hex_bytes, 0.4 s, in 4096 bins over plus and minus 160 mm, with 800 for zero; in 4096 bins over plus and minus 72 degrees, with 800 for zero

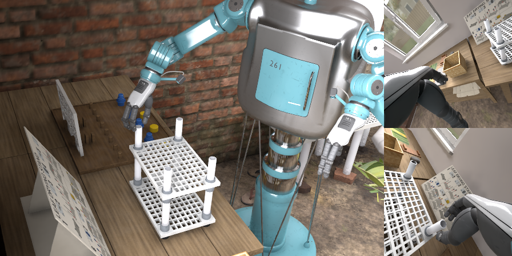R -110 775 1248, -3 100 0, -60 -2 -80, 40, tips 15 19 125, 21 73 125, 4 75 126. L 430 728 1037, 0 100 0, 58 0 81, 96, tips 15 12 123, 21 -106 124, 4 -106 125. Base. Camera 1037, 4 53 85, 100 -7 0

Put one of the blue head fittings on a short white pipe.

4AB52F73B80B800906953800800800800800800800800800800800800800800800000800800800800800800800800800800800800
